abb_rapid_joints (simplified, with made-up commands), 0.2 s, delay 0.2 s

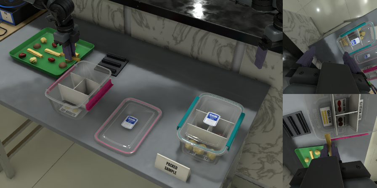R joints -23 35 -76 105 31 -62 9, -9 -114 939, 0 1 -100, 67 -75 -1, 13. L joints 10 5 27 90 1 -101 -28, 445 457 1100, 0 0 -100, 0 -100 0, 94. Torso joints 756. Base. Camera 1132 -232 1778, -68 25 -69, 34 94 1
T_ROB_R: MoveAbsJ [-22.6,35.2,-76.2,104.7,31.0,-62.0,8.6], v10, fine, tool0;
T_ROB_R: g_MoveTo 13.3;
T_ROB_L: MoveAbsJ [9.9,5.3,26.6,89.5,1.3,-100.7,-28.4], v10, fine, tool0;
T_ROB_L: g_MoveTo 94.0;
Set_torso [755.7];
Set_base [0.0,0.0,0.0];

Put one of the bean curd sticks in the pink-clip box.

T_ROB_R: MoveAbsJ [-19.3,24.6,-67.5,97.3,21.4,-65.8,8.4], v300, fine, tool0;
T_ROB_R: g_MoveTo 11.7;
T_ROB_L: MoveAbsJ [9.8,5.2,26.6,89.6,1.3,-100.8,-28.4], v10, fine, tool0;
Set_base [-0.1,0.2,0.0];
